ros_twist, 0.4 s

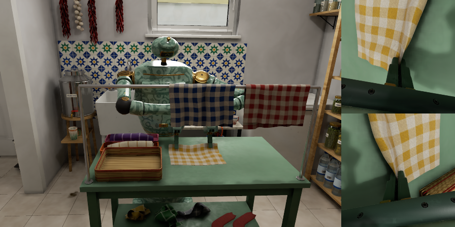R 417 67 30, 47 -1 -88, 88 0 47, 2. L 412 255 32, 46 1 -89, -89 -1 -46, 3. Base. Camera 1602 -26 596, -95 5 -30, 4 100 2

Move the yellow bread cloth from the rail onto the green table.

right_twist: {linear: {x: -0.011, y: 0.000, z: -0.009}, angular: {x: 0.00, y: 0.03, z: 0.00}}
right_gripper: {position: 0.004}
left_twist: {linear: {x: -0.013, y: 0.000, z: -0.009}, angular: {x: 0.00, y: 0.03, z: 0.00}}
left_gripper: {position: 0.005}
cmd_vel: {linear: {x: 0.000, y: 0.000}, angular: {z: 0.000}}
